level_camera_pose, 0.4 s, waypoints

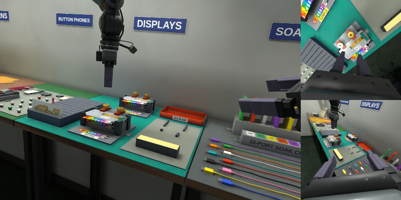R 241 66 390, -45 26 85, 76 -38 52, 94. L -147 135 710, 0 100 0, 22 0 -97, 38. Base. Camera 316, 3 25 97, 99 -10 0
R560516348455526585576462552094 L463534427500600500522500403038 B500500500

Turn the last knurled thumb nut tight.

done
